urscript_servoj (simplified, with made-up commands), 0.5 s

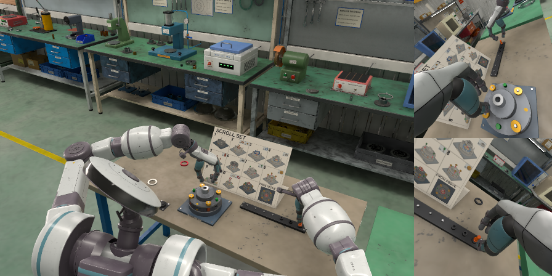R joints -17 92 58 116 68 -67 46, 665 -520 79, 0 0 -100, 97 -24 0, 28, tips 21 34 153, 33 82 154, 9 82 154. L joints 129 31 -80 102 91 -64 6, 718 -82 145, 1 1 -100, -41 91 1, 29, tips 22 -33 153, 34 -82 154, 9 -82 154. Torso joints 305. Base. Camera -525 -457 1104, 83 25 -50, 29 -96 0
right: servoj([-0.3009, 1.6019, 1.0117, 2.0306, 1.1862, -1.1760, 0.7987])
right: rq_move(195)
right: set_thumb([0.021, 0.034, 0.153])
right: set_index([0.033, 0.082, 0.154])
right: set_middle([0.009, 0.082, 0.154])
left: servoj([2.2430, 0.5469, -1.3997, 1.7863, 1.5916, -1.1233, 0.1094])
left: rq_move(193)
left: set_thumb([0.022, -0.033, 0.153])
left: set_index([0.034, -0.082, 0.154])
left: set_middle([0.009, -0.082, 0.154])
set_torso([0.305])
set_base([0.000, 0.000, 0.0000])

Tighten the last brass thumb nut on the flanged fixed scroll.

right: servoj([-0.3001, 1.6031, 1.0126, 2.0286, 1.1883, -1.1759, 0.7976])
right: set_index([0.034, 0.082, 0.154])
left: servoj([2.3038, 0.5358, -1.4609, 2.0288, 1.3729, -1.1513, 0.6424])
left: set_thumb([0.021, -0.033, 0.153])
left: set_middle([0.009, -0.083, 0.154])
set_torso([0.304])
